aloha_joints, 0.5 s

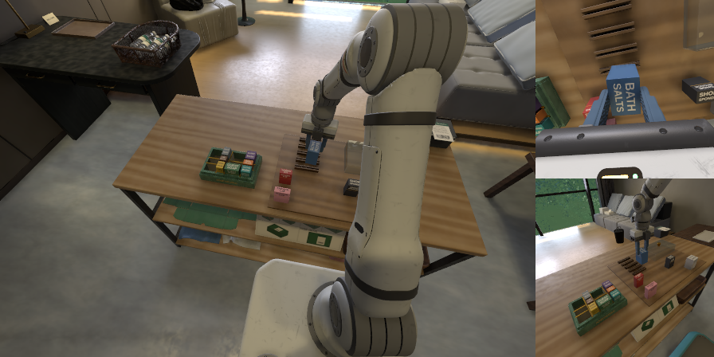R joints -11 35 103 0 42 18, 588 102 155, 0 0 -100, -13 -99 0, 42. Torso joints 549. Base. Camera -5 164 769, 56 11 -82, 19 -98 0
[-0.191, 0.608, 1.792, -0.004, 0.742, 0.321, 0.38, 0.549, 0.000, 0.000, 0.000]

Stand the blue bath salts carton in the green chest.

[-0.390, 0.647, 1.692, 0.000, 0.802, -0.130, 0.35, 0.549, 0.000, 0.000, 0.000]
